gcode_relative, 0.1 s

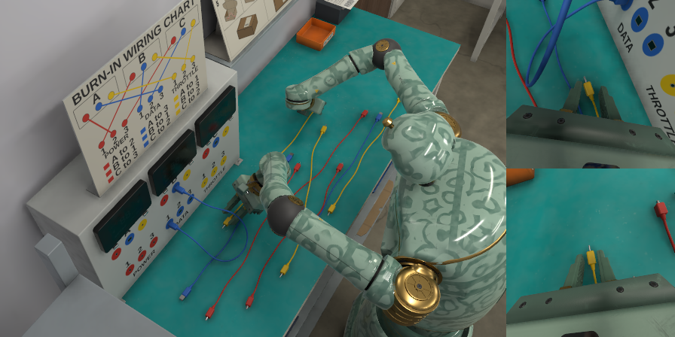R 497 -510 30, -16 -65 -74, -97 24 1, 25. L 619 11 32, 50 45 -74, 72 -69 7, 32. Base. Camera 279 825 1369, 20 -59 -78, -95 -32 0

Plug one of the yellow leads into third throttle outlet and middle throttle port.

T1 G91 G1 X-0.4 Y0.2 Z-3.4
T2 G91 G1 X0.2 Y0.3 Z-3.4
